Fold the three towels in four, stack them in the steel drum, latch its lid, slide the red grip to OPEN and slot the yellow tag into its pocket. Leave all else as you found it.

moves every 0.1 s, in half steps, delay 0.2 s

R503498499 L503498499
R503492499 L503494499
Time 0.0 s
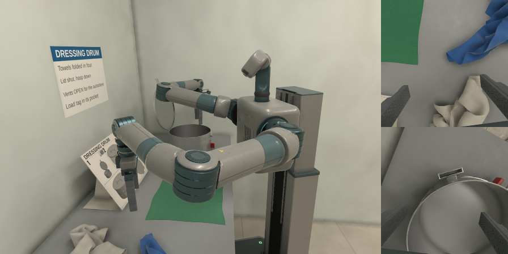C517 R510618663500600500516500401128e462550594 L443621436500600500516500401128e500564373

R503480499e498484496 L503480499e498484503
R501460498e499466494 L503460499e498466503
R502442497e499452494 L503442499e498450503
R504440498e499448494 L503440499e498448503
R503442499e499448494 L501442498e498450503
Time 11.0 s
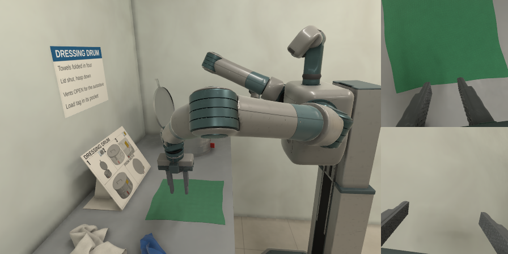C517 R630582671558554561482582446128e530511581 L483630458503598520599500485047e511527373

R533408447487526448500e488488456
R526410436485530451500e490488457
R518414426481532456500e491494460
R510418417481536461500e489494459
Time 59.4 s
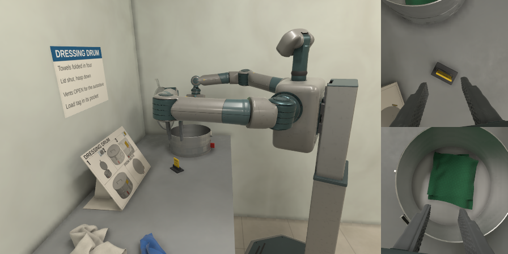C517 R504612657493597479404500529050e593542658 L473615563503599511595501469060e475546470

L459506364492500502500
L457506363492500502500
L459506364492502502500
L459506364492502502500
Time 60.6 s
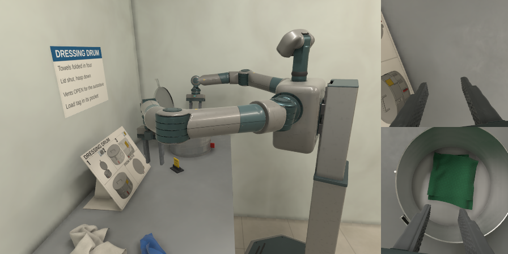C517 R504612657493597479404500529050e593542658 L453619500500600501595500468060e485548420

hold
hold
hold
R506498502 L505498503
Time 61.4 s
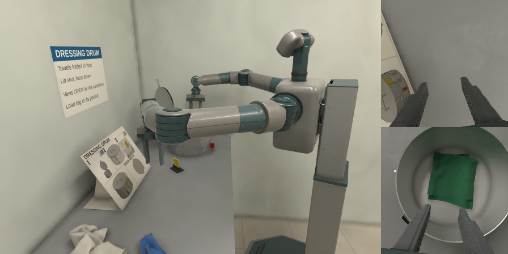C517 R504612657493597479404500530050e593542658 L453619500500600500595500468060e485548421

hold
B499503507
B497509521
B495516537
B492522551
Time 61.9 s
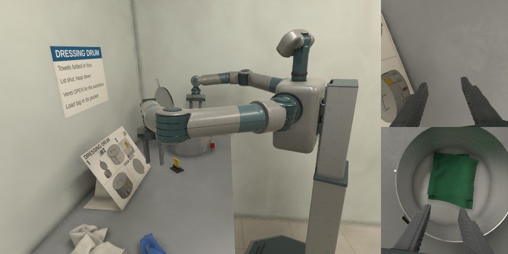C517 R503612657493597478404500529050e592542657 L453618499500600500595500469060e485548420

B490526561
B489529568
B489530571
B489529571
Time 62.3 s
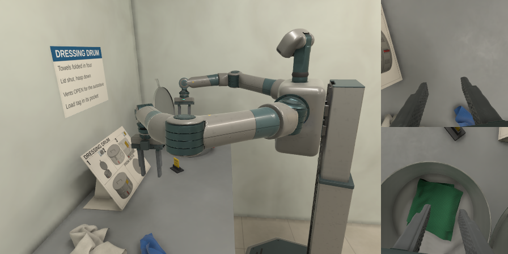C517 R482612629497597478401500515050e570542642 L454619466500600500598500482060e497548392

B489527566
R505498503 B491523557
B493519544
B496512529
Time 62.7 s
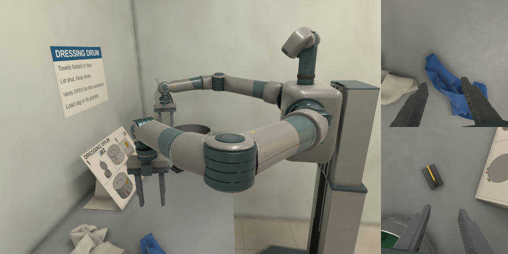C517 R455612577502598478400500493050e536542608 L465619413500600500600500505060e526548347

B498505514
hold
hold
hold
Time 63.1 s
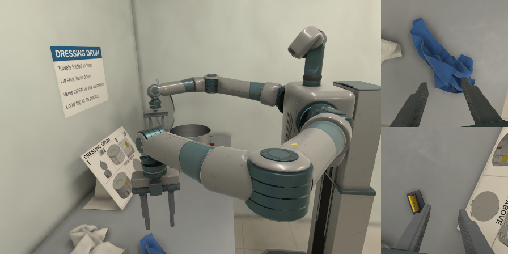C517 R450612560503598478401500485050e530542599 L471619396500600500599500512060e534548339

hold
hold
hold
hold
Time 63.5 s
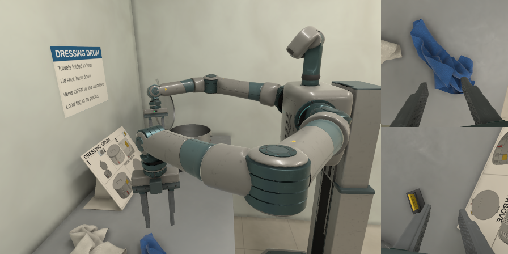C517 R450612561503597478401500486050e530542600 L471618397500600500599500512060e534548339

hold
L510514507500516500472
L515532510500532500500
L520548513498544499500
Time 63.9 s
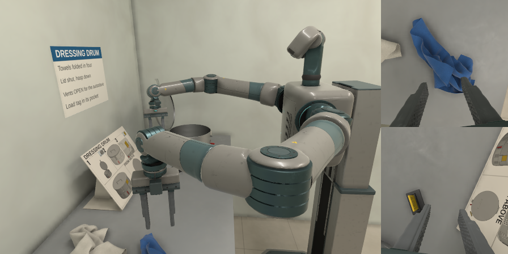C517 R450612561503597478401500485050e530542599 L471619397500600500599500512055e534548339

L521552516498548499500
L522552517498548499500
L522552517500548500500
L523552516501550498500
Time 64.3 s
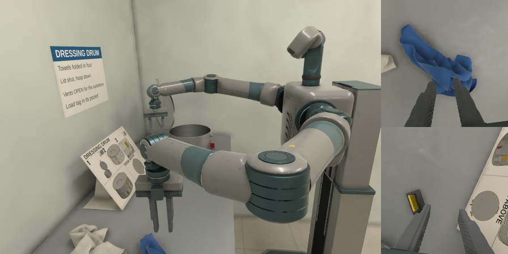C517 R450612561503597478401500485050e530542599 L474626399501600499599499488032e533552339

L522550514499550497500
L522550514498550499500
L521550516498548499500e490518508
L522552517500548500500e488516511
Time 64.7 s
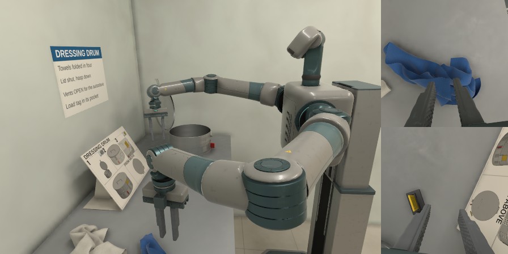C517 R450612561503597478401500485050e530542600 L477635402501600499592498460032e533555339

L521552516500548500500
L522552514501550498500
L522552514499550497500
L522552514498548499500
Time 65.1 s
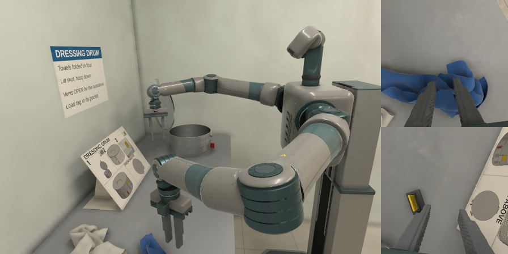C517 R450612561503597478401500485050e530542599 L481644404501600498577498436032e532558340

L521552516498546499500
L519558511500538500500
L516560506500526500500
L511546498500514500500
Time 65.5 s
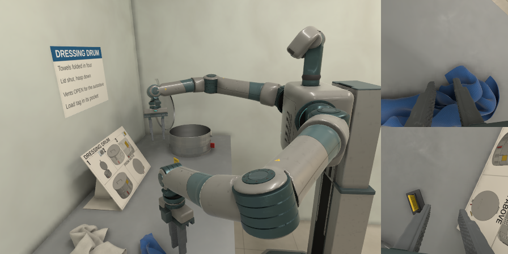C517 R450612561503597478401500485050e530542599 L484654406502600497556497417032e530562342

L507524497
L505508496
L504504498
L504506498
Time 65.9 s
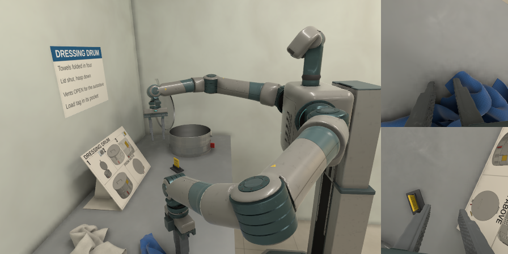C517 R450612561503597478401500485050e530542599 L485661406502600497548497412032e530565342

L503506499
hold
L502502501
L503502499500500500468
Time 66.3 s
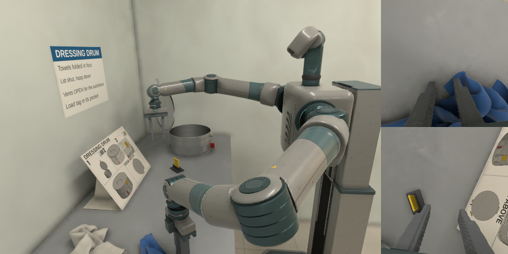C517 R450612561503597478401500485050e530542599 L486662406502600497548497412032e530565342

hold
hold
hold
hold
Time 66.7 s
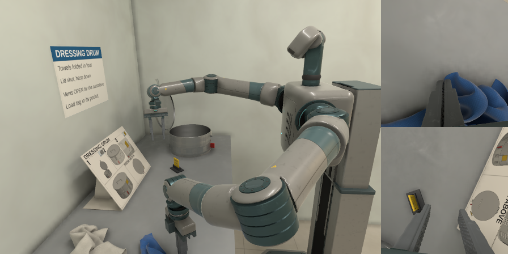C517 R450612561503597478401500485050e530542599 L486662406501600497548497412001e530565342

hold
R503498499 L502468501e497482501
R505496496497500501540 L502432501
R513492487486502500540 L499392504500496500500
R524486478473506501540 L502370508500490500500
R532482471461508501511 L501360513500486500500
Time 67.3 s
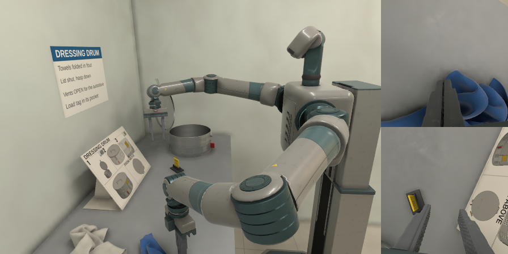C517 R450612561503597478401500485059e530542600 L485658406501600497548497412001e531563342

R536478468454508500500 L500356514500484500500e500444500
R536478464452508499500 L499356516500484500500e498438503
R537476462452508499500 L497356515500484500500
R536474461452510499500 L500356514500484500500
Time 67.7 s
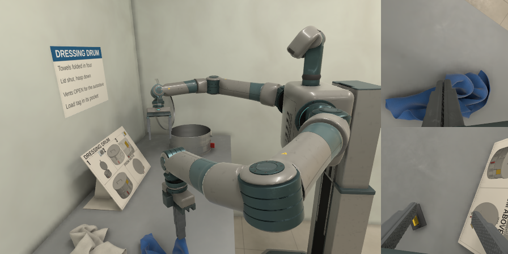C517 R455609555502590457401497490100e537548609 L485633408501600498555497416001e532552340

R537474462451510498500 L500356514500484500500
R536474464450510500500 L500356514500484500500
R536472464450508500500 L500356514500482500500e487440523
R535472466451508501500 L498358513500482500500e489434524
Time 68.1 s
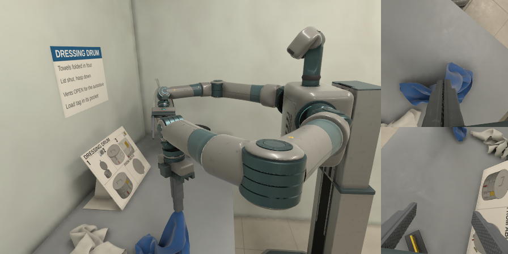C517 R460606549499575434400495497100e545556618 L485609410501600498562498422001e532542341

R535472466451508501500 L498356513500482500500e488432528
R537472467452510499500 L499358512500484500500e489432531
R536470468451508498500 L500356514500484500500e489430534
R536470468451508498500 L501358517500484500500e495414540
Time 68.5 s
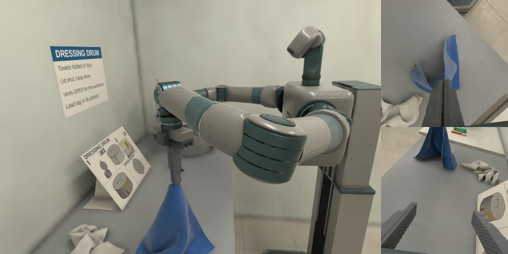C517 R465602544495557418400495502100e551562623 L484588412501600498569498428001e531534344

R534470470451508501500 L497358522500482500500e500400546
R533472472454508500500 L494364534500478500500e507382558
R531472475457508500500 L489368553500476500500e504380573
R528476480462506499500 L484384574499472502500e492394588
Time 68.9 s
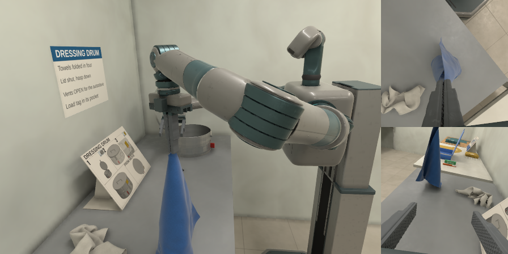C517 R471597538490529405400497509100e560575628 L483562415501600499577498436001e531515352

R523480484468506501500 L480400595501470503500e475414601
R516486487478504500500 L475426613501468503500e464434611
R511490491486504500500 L470448624501468503500e460446618
L468468630501468503500e457458623
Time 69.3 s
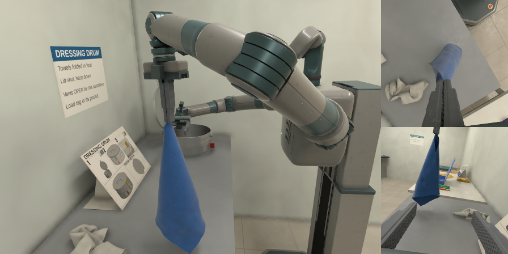C517 R475593534486508401401499514100e565582629 L480543428501600499586498449001e529499367

R505496496496500499500 L468478635502470501500e459466626
R504496498 L468484638502470501500
L468486638502470501500
L468488638501470503500
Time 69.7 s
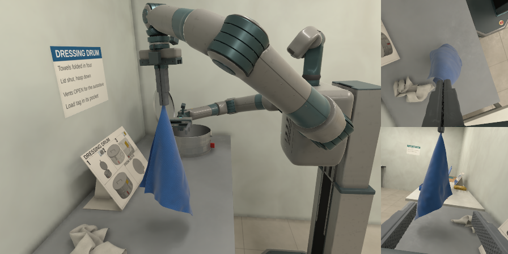C517 R476592534485504401401500515100e566584629 L474537450501600499594499466001e522492388

L471490630502470504500
L480492590
L491496547
L498496511502496501500
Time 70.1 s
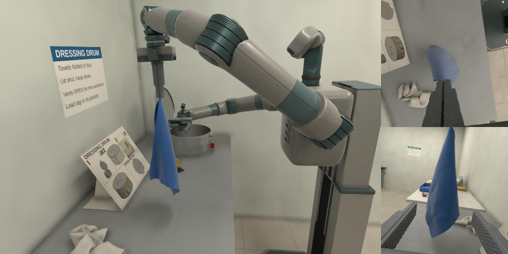C517 R476592534486503401401500514100e566584629 L469535473501600499598499483001e518490409

L502498497
hold
hold
hold
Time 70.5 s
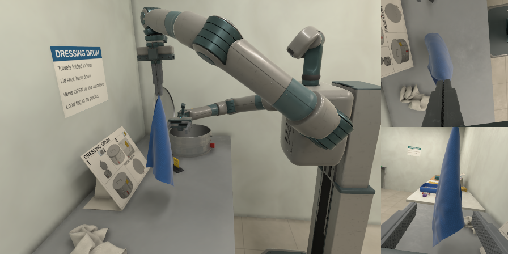C517 R476592533486503401401500514100e566584629 L468535477500600500599500486001e518490411

hold
R501498496 L502498494
hold
hold
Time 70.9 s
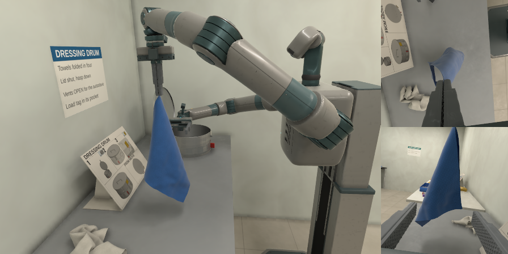C517 R476592534486503401401500514100e566584629 L468535477500600500599500486001e518490411

hold
hold
hold
hold
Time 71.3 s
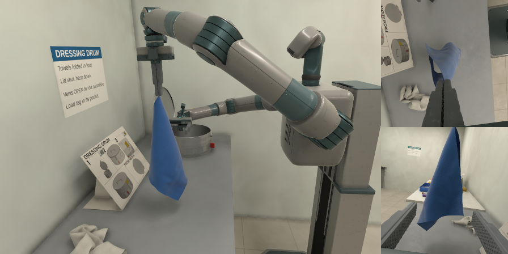C517 R476592533486503401401500514100e566584629 L468535477500600500599500486001e518490411

hold
hold
hold
hold
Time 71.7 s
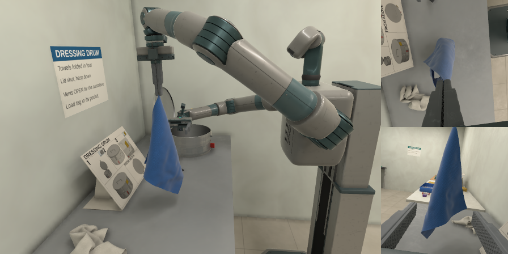C517 R476592533486503401401500514100e566584629 L468535477500600500599500486001e518490411

hold
hold
hold
hold
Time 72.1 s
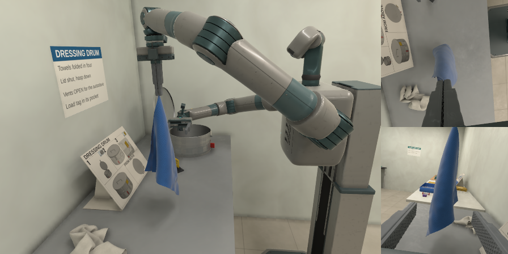C517 R476592533486503401401500514100e566584629 L468535477500600500599500486001e518490411

hold
hold
hold
hold
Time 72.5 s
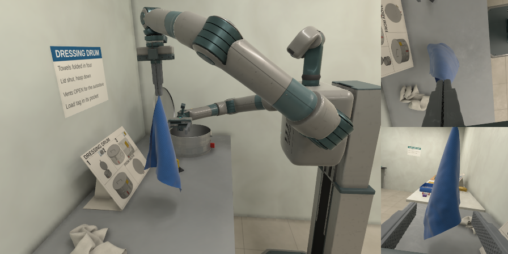C517 R476592533486503401401500514100e566584629 L468535477500600500599500486001e518490411

hold
hold
hold
hold
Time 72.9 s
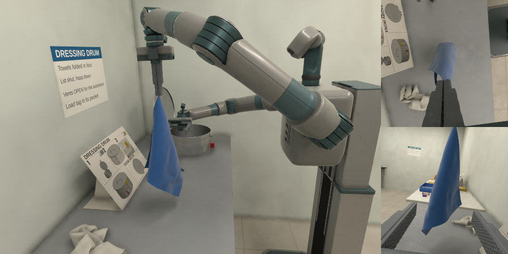C517 R476592533486503401401500514100e566584629 L468535477500600500599500486001e518490411

hold
hold
hold
hold
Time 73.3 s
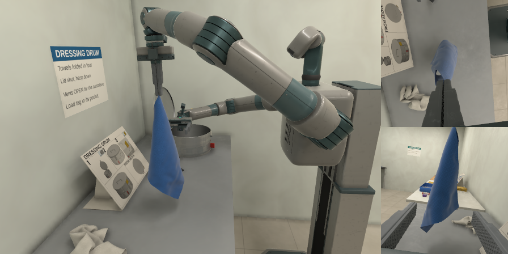C517 R476592533486503401401500514100e566584629 L468535477500600500599500486001e518490411

hold
hold
hold
hold
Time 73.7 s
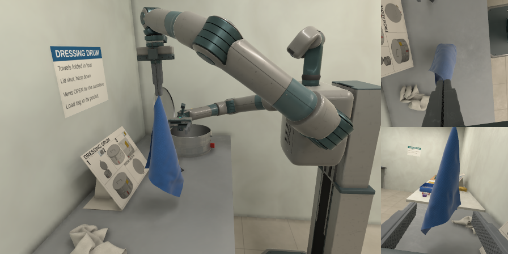C517 R476592533486503401401500514100e566584629 L468535477500600500599500486001e518490411

hold
hold
hold
hold
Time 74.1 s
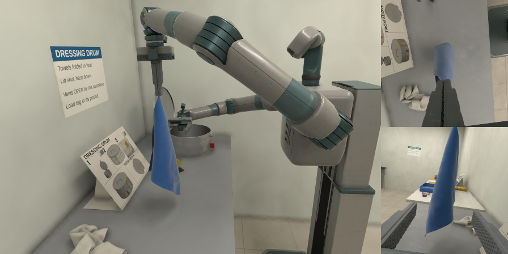C517 R476592533486503401401500514100e566584629 L468535477500600500599500486001e518490411

hold
hold
hold
hold
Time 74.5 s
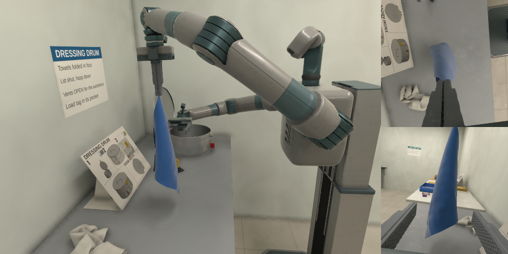C517 R476592533486503401401500514100e566584629 L468535477500600500599500486001e518490411

hold
hold
hold
hold
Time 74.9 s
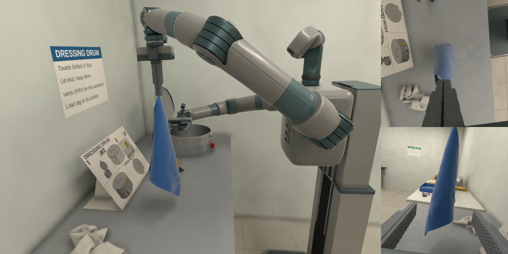C517 R476592533486503401401500514100e566584629 L468535477500600500599500486001e518490411

hold
hold
hold
hold
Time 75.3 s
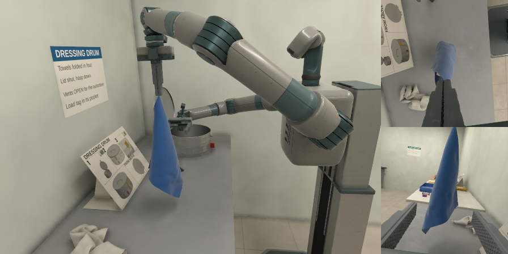C517 R476592533486503401401500514100e566584629 L468535477500600500599500486001e518490411

hold
hold
hold
hold
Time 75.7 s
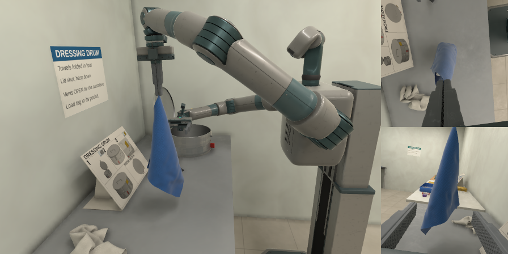C517 R476592533486503401401500514100e566584629 L468535477500600500599500486001e518490411

hold
hold
hold
hold
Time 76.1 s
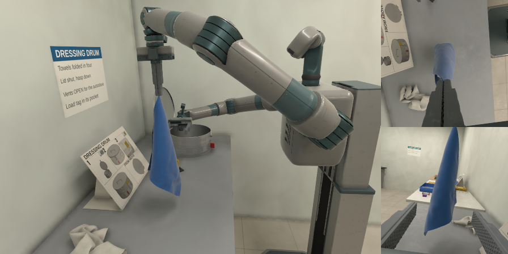C517 R476592533486503401401500514100e566584629 L468535477500600500599500486001e518490411

hold
hold
hold
hold
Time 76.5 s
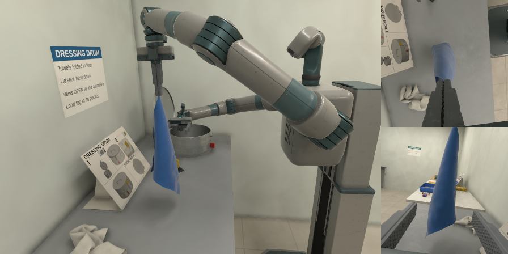C517 R476592533486503401401500514100e566584629 L468535477500600500599500486001e518490411

hold
hold
hold
hold
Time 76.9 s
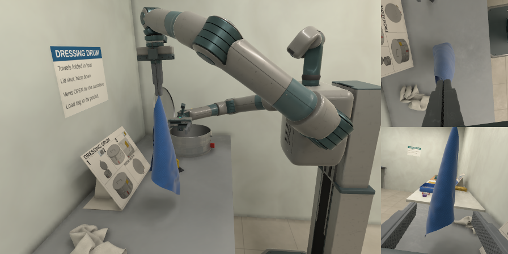C517 R476592533486503401401500514100e566584629 L468535477500600500599500486001e518490411

hold
hold
hold
hold
